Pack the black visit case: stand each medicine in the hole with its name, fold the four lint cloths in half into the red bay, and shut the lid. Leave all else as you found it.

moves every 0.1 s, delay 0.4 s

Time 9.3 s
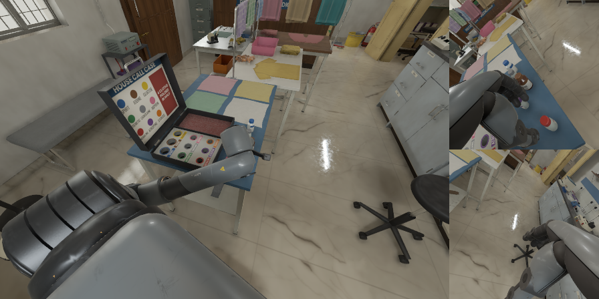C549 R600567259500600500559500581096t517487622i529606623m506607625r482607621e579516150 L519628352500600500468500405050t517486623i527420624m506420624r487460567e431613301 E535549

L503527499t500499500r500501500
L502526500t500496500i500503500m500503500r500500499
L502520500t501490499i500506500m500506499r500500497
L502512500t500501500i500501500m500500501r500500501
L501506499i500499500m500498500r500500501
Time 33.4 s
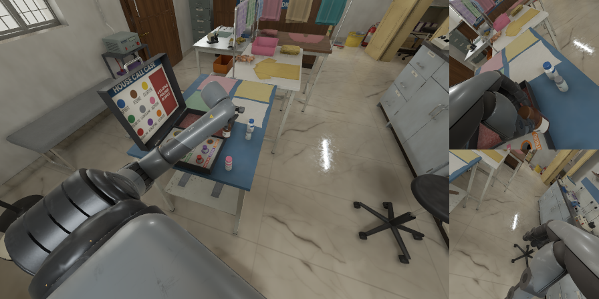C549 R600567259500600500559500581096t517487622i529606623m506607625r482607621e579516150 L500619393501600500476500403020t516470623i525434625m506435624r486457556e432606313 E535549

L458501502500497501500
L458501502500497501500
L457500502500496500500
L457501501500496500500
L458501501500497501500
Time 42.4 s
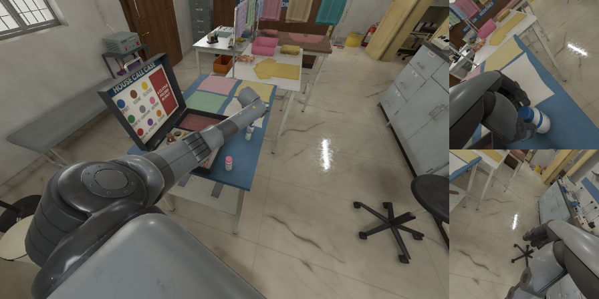C549 R600567259500600500559500581096t517487622i529606623m506607625r482607621e579516150 L536642426500600500468500405029t517477624i525432625m506431625r487460566e476591329 E535549

Lt501490497i500506498m500503498r500500499
Lt501486497i499507498m500504498r500500497
hold
Lr500500497
L500498500r500500497
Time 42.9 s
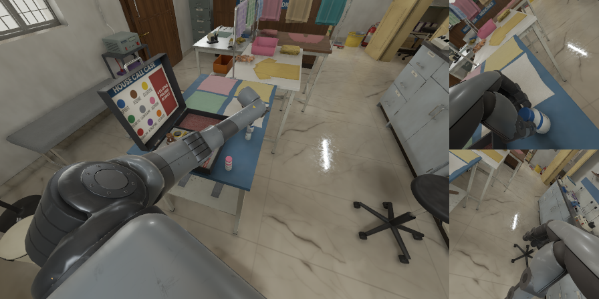C549 R600567259500600500559500581096t517487622i529606623m506607625r482607621e579516150 L536641426500600500468500405022t517475624i525436625m506437625r487460566e476591329 E535549

L500489500m500505498
L500477500t502489497r500500497
L499466499
L497460498t502488497i499508498r500499497e489493507
L488462494500499500500t502486497m500506498
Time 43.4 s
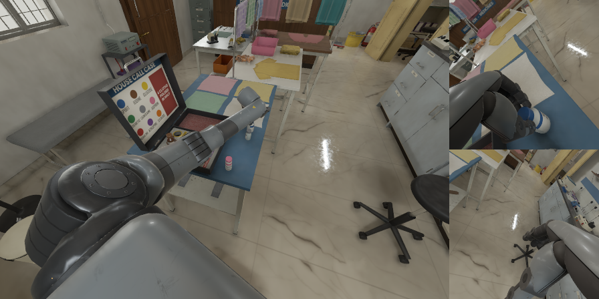C549 R600567259500600500559500581096t517487622i529606623m506607625r482607621e579516150 L536641426500600500468500405020t516473624i525437625m506436624r487460562e476591329 E535549

L478470489499498500500t502485496i499509497r500499498
L469483485499497500500t502484496i499510497m500507498r500499498
L463493482500496500500
L461498481500496500500r500499499
L461499481499496500500
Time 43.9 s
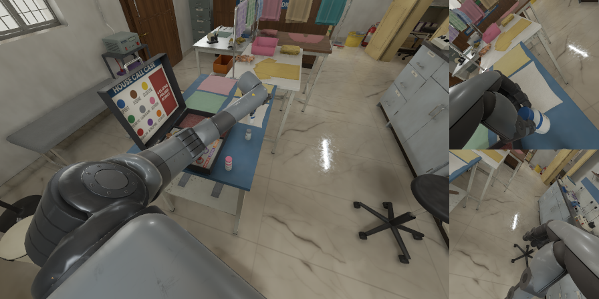C549 R600567259500600500559500581096t517487622i529606623m506607625r482607621e579516150 L533624425500600501469501405020t517473624i525437625m506436624r487459558e470590331 E535549

L461499481499496501500
L461500481499496501500
L461500481499495500500
L461499481499495500500
L461499481499496500500
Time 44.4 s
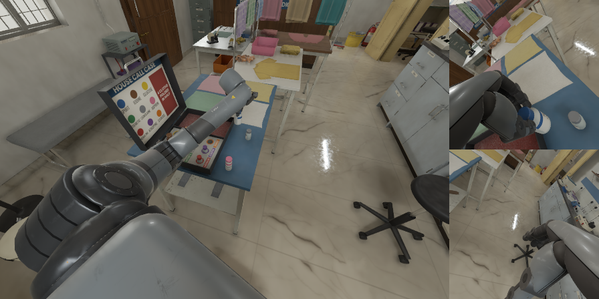C549 R600567259500600500559500581096t517487622i529606623m506607625r482607621e579516150 L514619416500600501476501403020t517473624i525437625m506437625r486457556e452599326 E535549

L461500481499496500500
L461500481499496500500
L462499481500496500500
L462499481500496501500
L461499481499496501500
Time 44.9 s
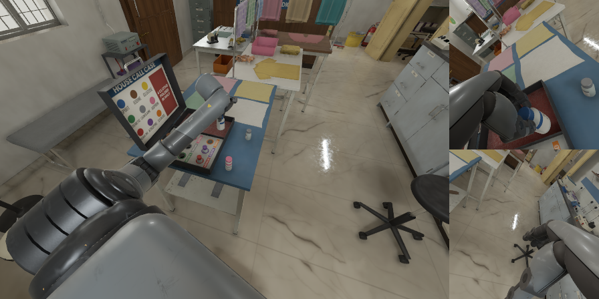C549 R600567259500600500559500581096t517487622i529606623m506607625r482607621e579516150 L493619405500600501484501401020t517473624i525437625m506437625r486457556e436605315 E535549

L461500482499495500500
L461500483499495500500
L461501484500495500500
L460501486500495500500
L459502488499495501500e484497477
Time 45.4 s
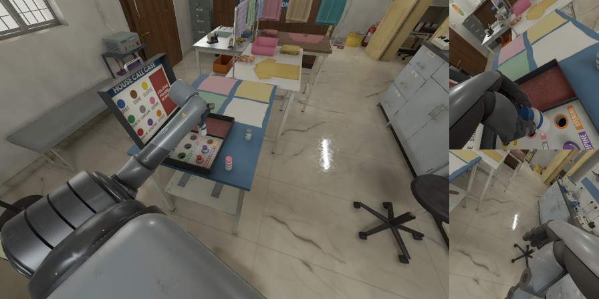C549 R600567259500600500559500581096t517487622i529606623m506607625r482607621e579516150 L471618395500600501491501400020t517473624i525437625m506437625r486457556e422608302 E535549

L459503490499495501500e485497479
L459503491500494500500
L460505491500494500500
L465513491500495501500
L472521493500496501500
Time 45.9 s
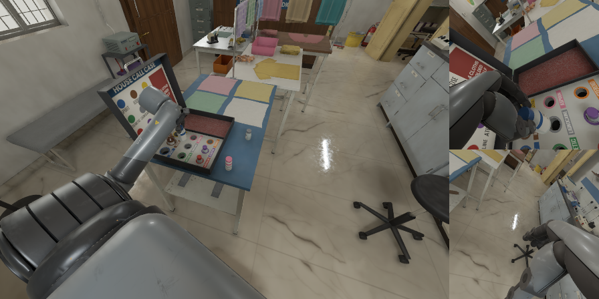C549 R600567259500600500559500581096t517487622i529606623m506607625r482607621e579516150 L449619387500600500501500400020t517473624i525437625m506437625r486457556e413608288 E535549

L484522496500497500500
L495517499
L500509501
L501503500
hold
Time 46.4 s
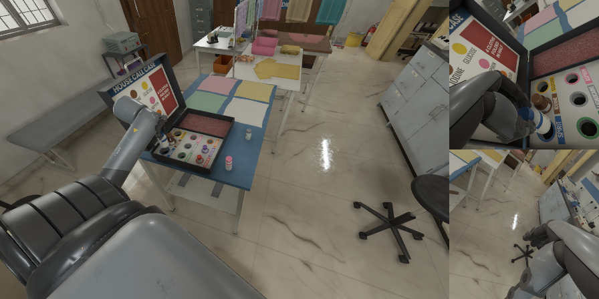C549 R600567259500600500559500581096t517487622i529606623m506607625r482607621e579516151 L429625382500600500511500401020t517473624i525437625m506437625r486457556e409608276 E535549

hold
L500502500
L500505501
L500507501
L500508500
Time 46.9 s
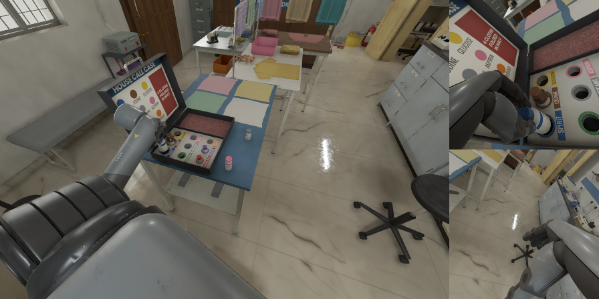C549 R600567259500600500559500581096t517487622i529606623m506607625r482607621e579516150 L427630382500600500512500401020t517473624i525437625m506437625r486457556e410609274 E535549

L499509500
L500509500
L500509500
L500509500
L500510500
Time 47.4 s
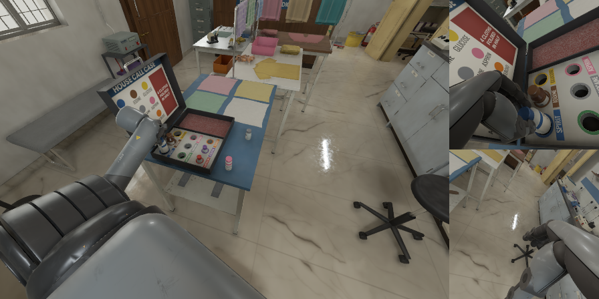C549 R600567259500600500559500581096t517487622i529606623m506607625r482607621e579516150 L427633382500600500512500401020t517473624i525437625m506437625r486457556e410610273 E535549

L500509499
L500505499
hold
hold
L500500500t501488497i499507498m500505498
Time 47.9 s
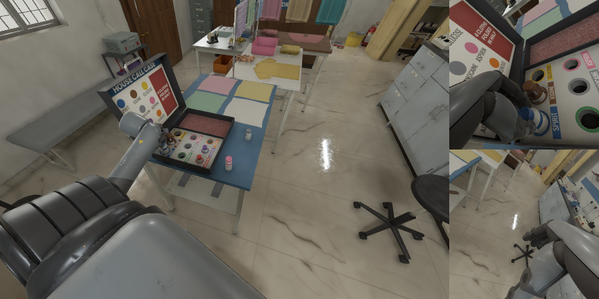C549 R600567259500600500559500581096t517487622i529606623m506607625r482607621e579516150 L427638382500600500512500401020t517473624i525437625m506437625r486457556e411611272 E535549

Lt500496499i500502499m500502499
Lt500501500i500499500m500499500
Lt500501500i500499500m500499500
Lt500502500i500498500m500498500
Lt500502500i500498500m500498500
Lt500505500i501493500m500493500r500501502
Lt500507500i501491500m500491500r500501505
Lt500504500r500503506
Lt500502500r500502506
